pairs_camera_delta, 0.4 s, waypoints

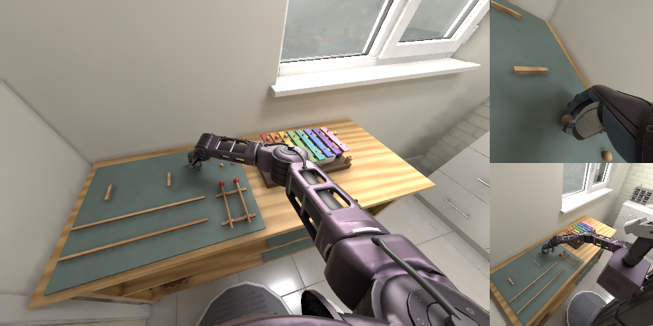R -199 20 689, -1 68 74, -72 -51 46, 10, tips 12 29 104, 20 52 105, 5 52 104, -8 34 53, -18 33 48. Base. Head -13 47. Camera 552, 0 -68 -73

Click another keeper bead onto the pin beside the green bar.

position x=+52 y=-44 z=-28 rotation rx=+0.1 ry=+1.3 rz=+1.1 grip=-10 thumb thumb_x=+0 thumb_y=+4 thumb_z=-1 index index_x=-1 index_y=-4 index_z=-1 middle middle_x=+0 middle_y=-3 middle_z=-1 ring ring_x=+0 ring_y=+0 ring_z=-2 little little_x=+1 little_y=+0 little_z=-2 | base forward=+0 left=+0 turn_left=+0.0 | head pan=+0.1 tilt=+0.0
